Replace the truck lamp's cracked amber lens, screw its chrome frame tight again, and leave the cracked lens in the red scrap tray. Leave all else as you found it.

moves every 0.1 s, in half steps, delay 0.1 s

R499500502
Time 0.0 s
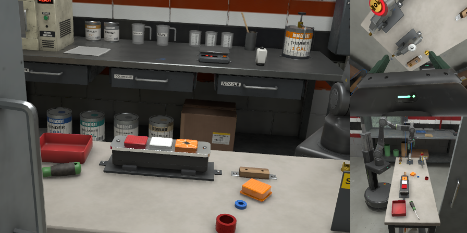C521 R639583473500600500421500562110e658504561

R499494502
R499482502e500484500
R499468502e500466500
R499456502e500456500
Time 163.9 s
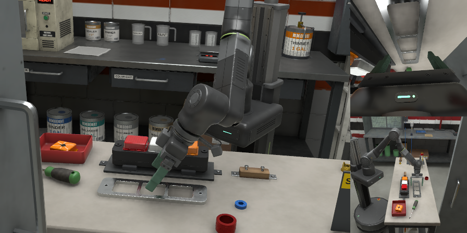C521 R492630471450586504492501400104e544509525

R499532504
R499526504
R499514502
hold
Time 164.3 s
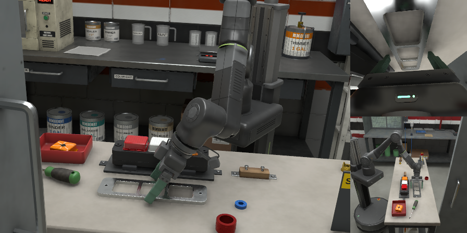C521 R492637471450586504493500400104e543514521

R501498503
R501498503500500500460
R499498502500500500460
R499498502500500500460
R499498502500500500460
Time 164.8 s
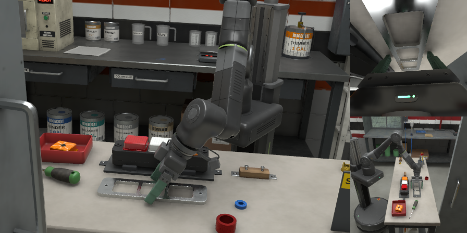C521 R492637471450586503493500400089e543514521

R501498503500500500490
R501498503500500500490
R499498504500500500490
hold
R499498502
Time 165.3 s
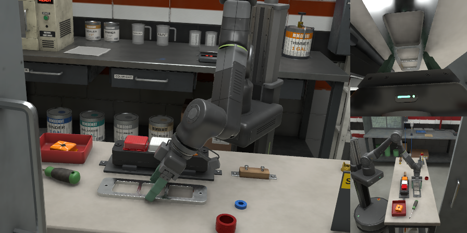C521 R492637471450586504493500400079e543514520

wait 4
R499474502
R499448502
R501422504
R501406504
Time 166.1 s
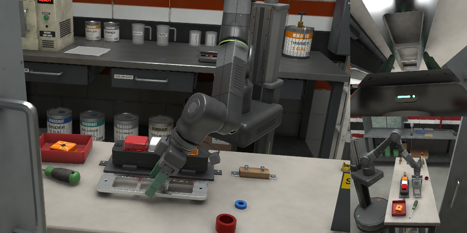C521 R492632471450586504493500400079e543511523

R502400513
R503410530
R505442569
R509474608
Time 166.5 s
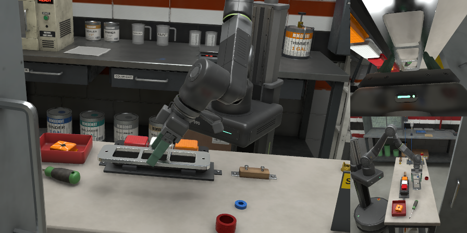C521 R493612474450586503493500400079e546499535

R512492624
R513500616
R508514578
R504526539
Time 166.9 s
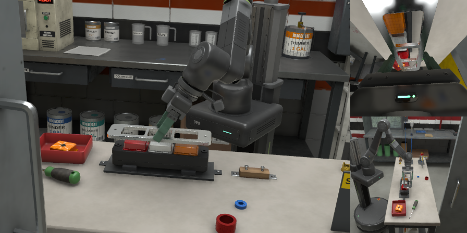C521 R495609498450586503493500400079e547489550

R502520513
R501506504
hold
hold
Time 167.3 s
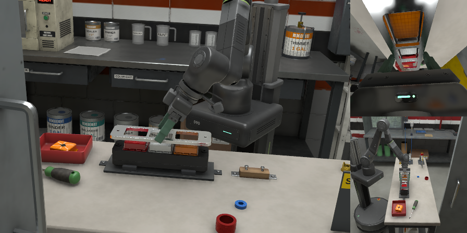C521 R496613503450586504493500400079e547489550

hold
R499504502
R499512502500502500500
R501512503
R501508503
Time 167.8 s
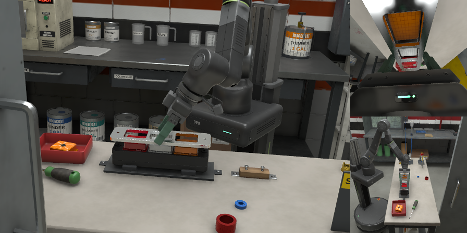C521 R495615503450586504492500400079e546490549

R501506503
hold
R499500502
hold
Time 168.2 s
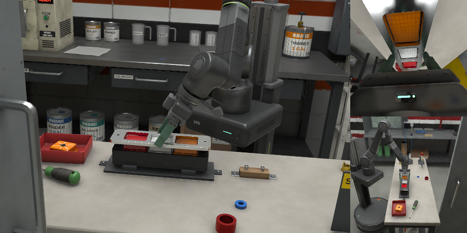C521 R495616503450586504492500400079e546490547

hold
R501500503
hold
R501502503
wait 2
R499502502
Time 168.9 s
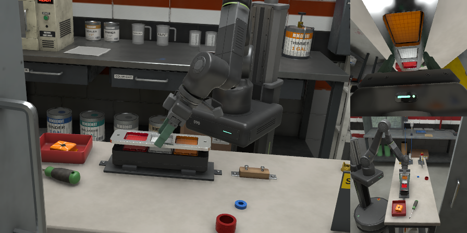C521 R496616503450586504492500400079e546490547

R497500501
R500500500
R502500501
R503500503
R503500505
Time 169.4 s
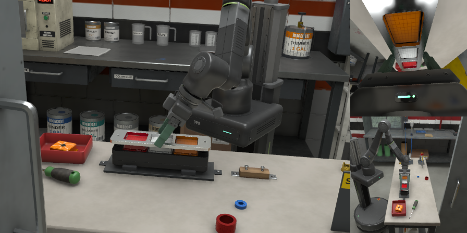C521 R496616502450586504492500400079e546491547

R498500506498500499500
hold
R497498501
hold
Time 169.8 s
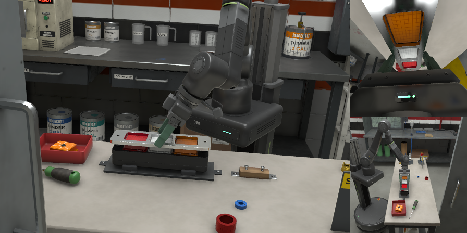C521 R495616503450586504492500400079e546490547

R502498501
hold
hold
hold
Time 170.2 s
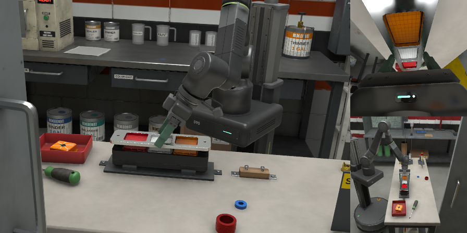C521 R496616503450587504492500400079e546490547

hold
R499500502
hold
hold
R501498503
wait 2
R499504502
R499508502
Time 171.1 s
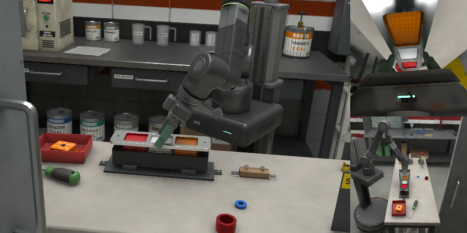C521 R495617503450587504492500400079e546491547

R501512503
R501512503
R501512503
R499510502
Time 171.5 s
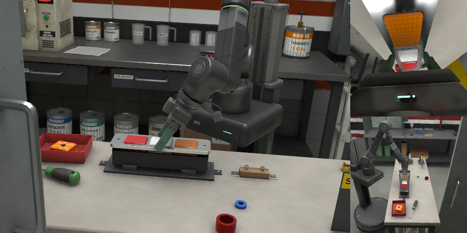C521 R496619503450587504492500400079e545492545

hold
hold
R501498503
hold
R501500503500500500521
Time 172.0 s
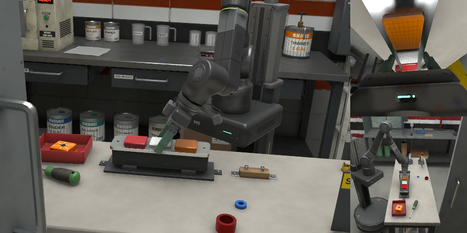C521 R495621503450586504492500400079e545493544

hold
hold
hold
hold
hold
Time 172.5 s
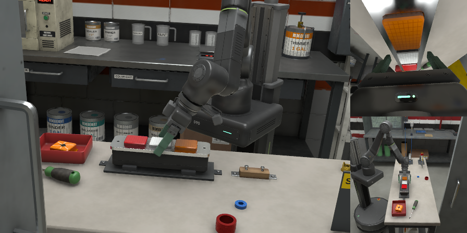C521 R496621503450586504492500400100e545493544

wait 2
R501478503
R506458502501500498460
R536454499498500493460
R571462496498500487460
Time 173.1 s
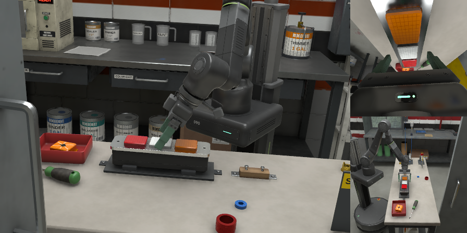C521 R497615503451587504492500400100e546491547

R601478495499500483460
R618494494499500479460
R625500492499500477463
R625502492499500477500
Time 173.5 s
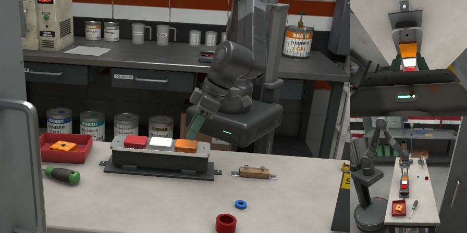C521 R519612501463593502492499400030e555486554

R625502492499500477500
R620504493499500477500
R607518495499500479500
R588534495497500482500
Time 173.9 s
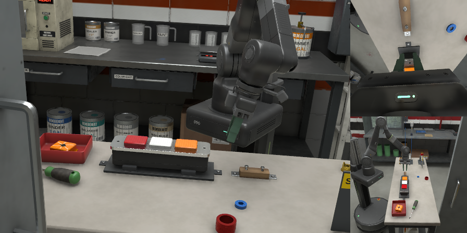C521 R546613499479598501493500400023e564485557

R554554496499500489500
R523568499500500494500
R506564502
R499552502
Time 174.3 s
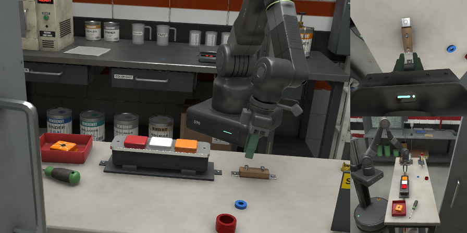C521 R556625498485599501493500400023e570489549

R499538504
R499524504500500500485
R499510502
hold
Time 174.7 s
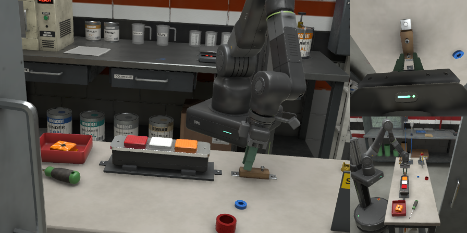C521 R556632498486599501493500400022e571494542

R499500502
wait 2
R499494502500500500497
R499486502
R499472502
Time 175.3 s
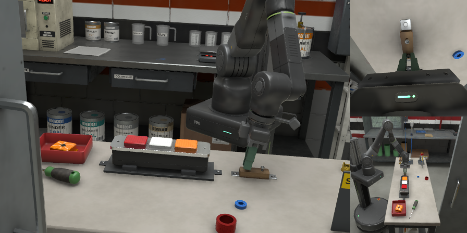C521 R556632498486599501493500400010e571494542

R499456502
R499438502
R495426503
R480424504
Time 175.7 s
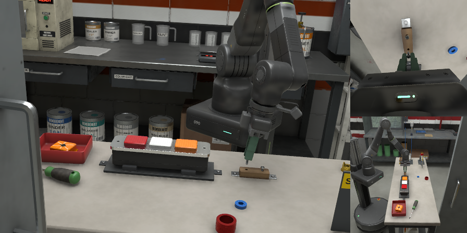C521 R556623498486599501493500400010e570489549

R458432505
R426458508
R403482508
R394494510
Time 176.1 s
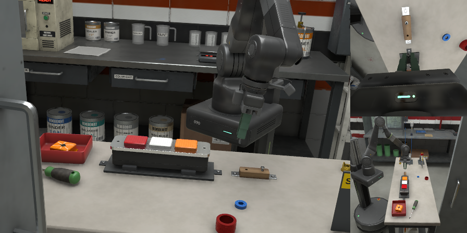C521 R547610499486599501493500400010e564483560

R403500508
R435512506
R469522505
R491518503
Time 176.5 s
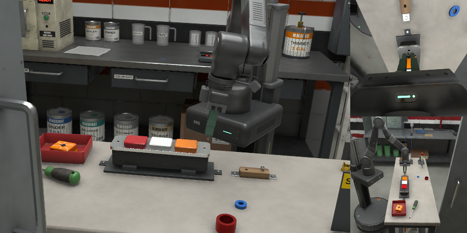C521 R528610500486599501493500400010e555484558

hold
hold
hold
hold
hold
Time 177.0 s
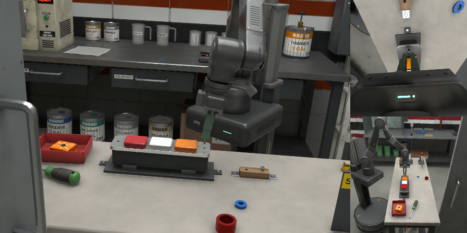C521 R526612500486599501493500400010e555485557

hold
R500504500
R499508497
R498510499
R499508502
R501508503
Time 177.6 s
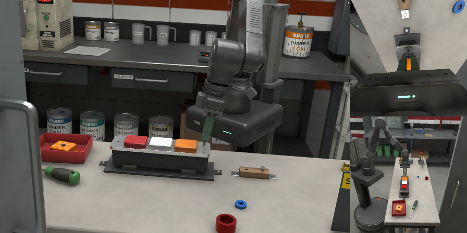C521 R526614500486599501493500400010e555485555

R501506503
R499504502
hold
hold
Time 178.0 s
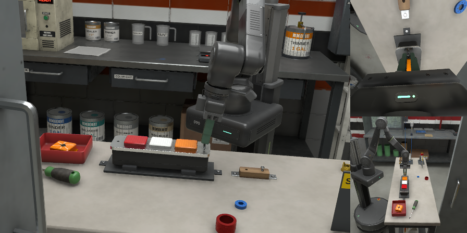C521 R526616500486599501493500400010e555486554

hold
R501502504
R501508504
R501510504
R499510502
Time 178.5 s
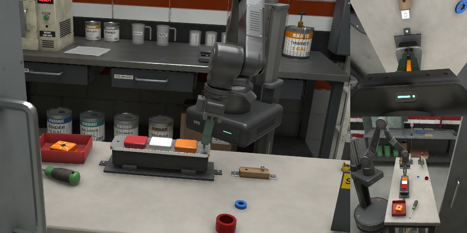C521 R526617500486599501493500400010e555486553

hold
R499502502
hold
hold
R499502504
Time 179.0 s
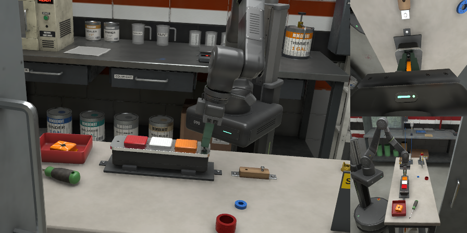C521 R526618500486599501493500400010e554487552

R499506504
R499506502
R499502502500500500513
hold
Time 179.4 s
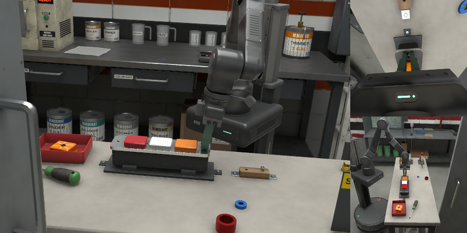C521 R526619500486599501493500400010e554487551

hold
hold
hold
hold
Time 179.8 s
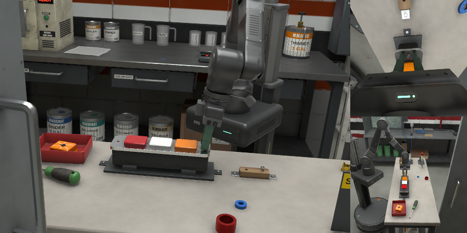C521 R526619500486599501493500400023e554487551

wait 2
R506478502
R516460501
R555464499
R594478495
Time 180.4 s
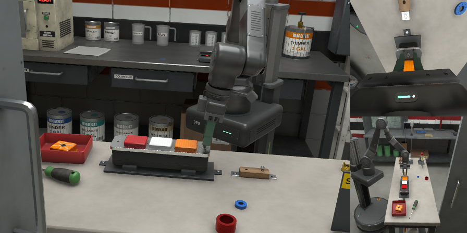C521 R528615500486599501493500400023e555485555

R616490491
R622500493
R616512493
R601526495
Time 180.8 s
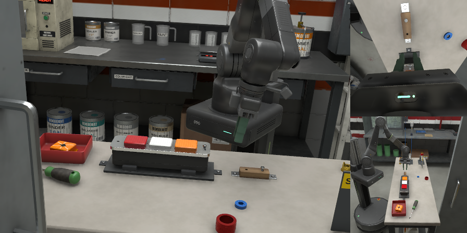C521 R551612498485599501493500400023e566484557

R566548496
R532566500
R508568501
R501558503
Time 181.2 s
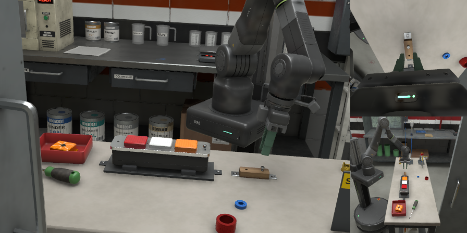C521 R567622497485599501493500400023e575489550

R499542502
R499526502498500499485
R499512502
R499504504
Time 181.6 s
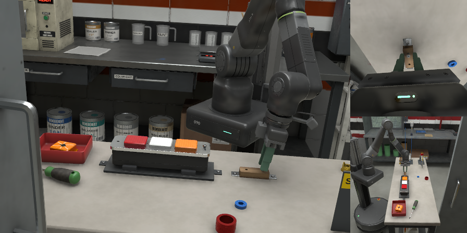C521 R567632497486599501493500400023e577494543

hold
hold
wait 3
R499494502
R499484502
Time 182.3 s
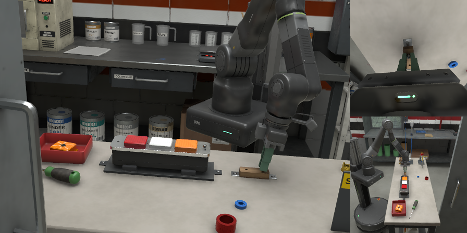C521 R567633497486599500493499400010e577495543

R499468502
R499454502
R497434501
R493422502
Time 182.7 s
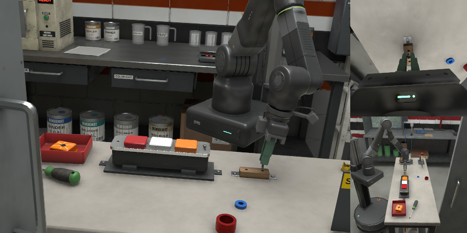C521 R567626497486599500493499400010e576491547

R473424504
R448436504
R414462506
R390486508
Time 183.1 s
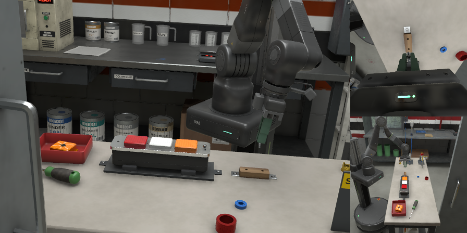C521 R561611498486599500493499400010e570484559

R379498511
R379498511
R379500511
R379500511
